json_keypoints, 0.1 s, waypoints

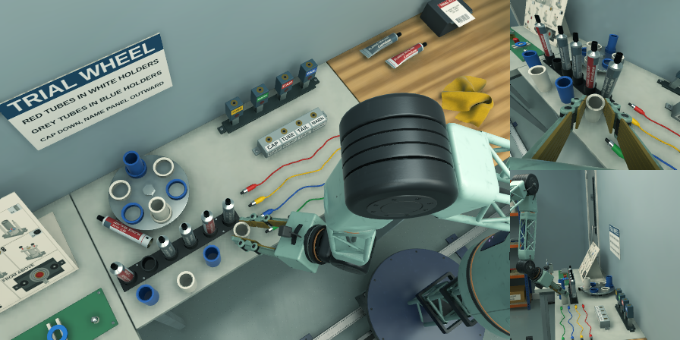R 513 578 957, 61 42 -67, 57 -82 0, 43. Base. Camera 263 751 2099, 31 -24 -92, -53 -85 4
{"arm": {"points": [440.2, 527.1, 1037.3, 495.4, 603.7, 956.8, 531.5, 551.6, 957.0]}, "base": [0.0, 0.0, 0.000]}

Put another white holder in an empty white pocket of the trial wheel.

{"arm": {"points": [440.0, 526.7, 1038.7, 495.1, 602.7, 957.9, 530.3, 552.7, 958.0]}, "base": [0.0, -0.3, 0.000]}
